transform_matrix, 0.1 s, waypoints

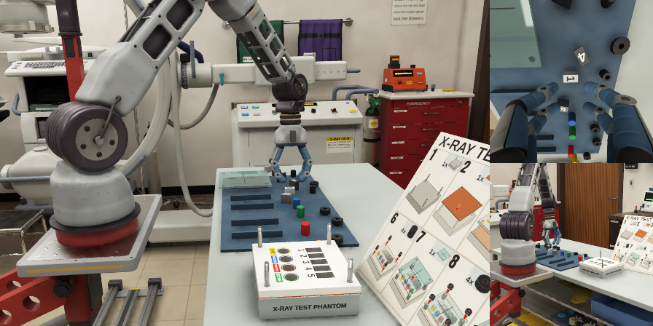R 731 300 68, 0 -12 -99, 100 -2 0, 37, tips 18 -27 147, 18 26 146, -18 26 147, -18 -26 147. Base. Camera 540 -774 405, 5 96 -26, 100 -6 -3
matrix: 0.017 1.000 -0.002 0.731 0.993 -0.017 -0.120 0.300 -0.120 0.000 -0.993 0.068; gripper: 0.037; thumb: 0.018 -0.027 0.147; index: 0.018 0.026 0.146; middle: -0.018 0.026 0.147; ring: -0.018 -0.026 0.147
base: 0.000 0.000 0.000

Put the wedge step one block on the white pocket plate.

matrix: 0.010 1.000 0.002 0.732 0.993 -0.009 -0.120 0.301 -0.120 0.003 -0.993 0.046; thumb: 0.018 -0.026 0.147; index: 0.018 0.026 0.147; ring: -0.018 -0.026 0.146
base: 0.000 -0.001 0.000
